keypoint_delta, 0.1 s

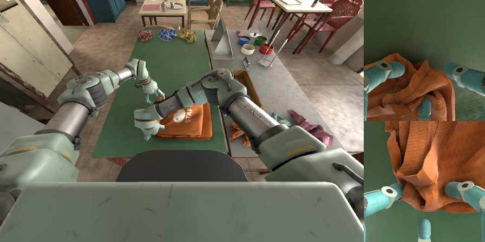R -166 609 317, -13 95 28, 60 30 -74, 58, tips 0 -36 147, 33 19 147, -32 18 147. L -163 607 548, 22 97 3, -26 3 97, 57, tips 0 37 147, 32 -18 146, -32 -18 147. Base. Head 0 58. Camera 1475, 0 85 53, 100 0 0

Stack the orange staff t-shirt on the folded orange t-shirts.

R489500500479494499481503492t500500500i498500500m500500500 L487497498480501511482508502t500500500i501500500m500500500 B500500500 E499499
